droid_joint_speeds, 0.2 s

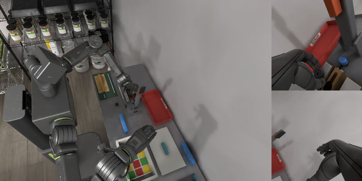R joints 148 96 -93 114 112 -75 0, 380 -371 1343, 44 24 -87, 76 41 50, 81, tips 13 -10 103, 18 89 104, 3 90 105, -11 90 102, -24 88 86. L joints 101 33 -124 105 51 -43 76, 550 89 934, -1 1 -100, -95 31 1, 26, tips 13 -22 104, 20 -60 105, 5 -61 105, -9 -35 47, -19 -35 43. Torso joints 758. Base. Camera 233 -575 1978, 26 54 -80, 93 -35 7

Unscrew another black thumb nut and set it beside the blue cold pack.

[0.00, 0.00, 0.00, -0.01, 0.01, -0.01, -0.01, 0.00, 0.000, 0.000, 0.000, 0.000, 0.000, 0.000, 0.000, 0.000, 0.000, 0.000, 0.000, 0.000, 0.000, 0.000, 0.000, 0.28, -0.10, -0.46, -0.34, 1.75, 1.12, -2.65, 0.60, 0.004, 0.012, -0.002, 0.000, 0.000, 0.000, 0.000, 0.006, 0.000, 0.000, 0.004, 0.019, 0.001, 0.006, 0.025, -0.002, 0.000, 0.000, 0.00]
